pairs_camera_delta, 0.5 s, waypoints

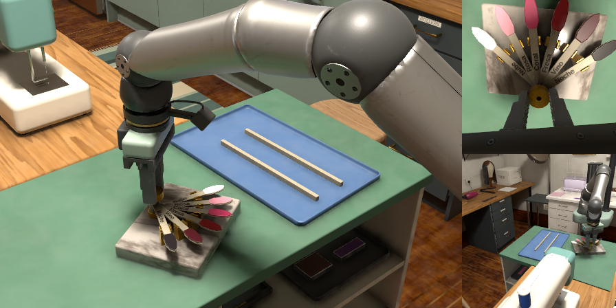R -123 56 980, -1 84 54, -19 53 -83, 27. Camera 1451, 1 -84 -54

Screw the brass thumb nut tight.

position x=+0 y=+0 z=+0 rotation rx=+0.0 ry=-4.6 rz=-2.9 grip=+11
